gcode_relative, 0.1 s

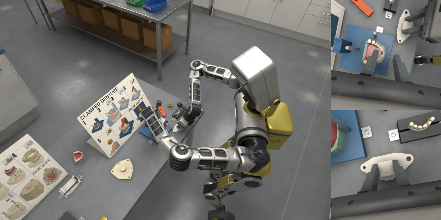R 376 -104 28, 35 -16 -92, -41 -91 0, 31. L 478 -25 117, -19 -40 -89, -91 41 1, 32. Base. Camera 326 665 1087, 12 -63 -77, -98 -17 -1

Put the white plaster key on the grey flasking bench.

T1 G91 G1 X0.0 Y0.0 Z0.0 A0.0 B0.0 C0.0 S50.1
T2 G91 G1 X1.1 Y-1.5 Z-5.5
